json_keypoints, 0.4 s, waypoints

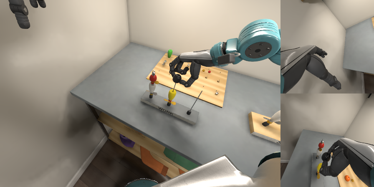R 404 -249 1023, -5 38 -92, 98 19 2, 15, tips 17 25 106, 18 65 108, 7 44 66. L 500 92 1245, 3 14 -99, -100 6 -2, 96, tips 15 12 123, 21 -106 124, 4 -106 125. Base. Head -19 50. Camera 153 -25 1325, 60 -21 -77, -33 -95 0
{"right": {"points": [409.8, -294.9, 1133.5, 386.6, -252.2, 1022.4, 420.5, -245.5, 1023.3], "thumb": [17.1, 25.1, 106.4], "index": [17.8, 65.0, 108.4], "middle": [6.6, 44.5, 66.1]}, "left": {"points": [496.4, 75.2, 1364.0, 442.4, 95.1, 1243.8, 558.1, 88.5, 1246.6], "thumb": [15.2, 12.0, 123.1], "index": [21.2, -105.7, 124.2], "middle": [4.1, -106.2, 125.3]}, "base": [0.0, 0.0, 0.000], "head": [-0.333, 0.880]}

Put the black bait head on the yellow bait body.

{"right": {"points": [409.5, -294.9, 1116.0, 387.6, -252.0, 1005.0, 418.5, -245.9, 1005.8], "thumb": [16.9, 26.2, 105.6], "index": [18.4, 61.1, 107.1], "middle": [6.6, 44.3, 66.0]}, "base": [-0.1, 0.0, 0.000], "head": [-0.330, 0.880]}
